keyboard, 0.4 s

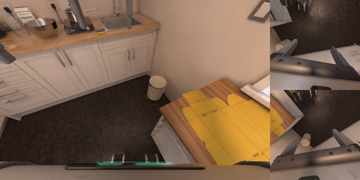R -76 77 281, 0 100 0, -100 0 0, 110. L -349 114 182, 0 100 0, -100 0 0, 110. Base. Head 0 52. Camera 1307, 0 79 62, 100 0 0

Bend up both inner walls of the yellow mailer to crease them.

B 0 0 -2.2
